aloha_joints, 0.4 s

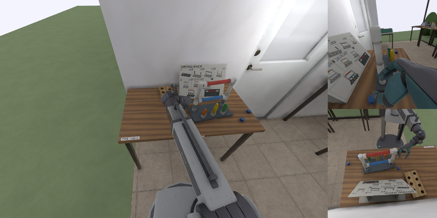R joints -23 89 80 -53 -76 138, 707 103 155, 68 -3 -73, -5 -100 0, 41, tips 15 20 122, 24 76 123, 7 76 123, -9 31 78, -19 32 71. Torso joints 561. Base. Camera 32 181 776, 67 8 -74, 12 -99 0
[-0.402, 1.560, 0.080, -0.925, -1.329, 2.409, 0.44, 0.015, 0.020, 0.122, 0.024, 0.076, 0.123, 0.007, 0.076, 0.123, -0.009, 0.031, 0.078, -0.019, 0.032, 0.071, 0.561, 0.000, 0.000, 0.000]

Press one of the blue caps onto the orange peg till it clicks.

[-0.421, 1.431, 0.145, -0.949, -1.404, 2.617, 0.44, 0.015, 0.020, 0.122, 0.023, 0.075, 0.123, 0.007, 0.076, 0.123, -0.009, 0.031, 0.078, -0.019, 0.032, 0.070, 0.561, 0.000, 0.000, 0.000]
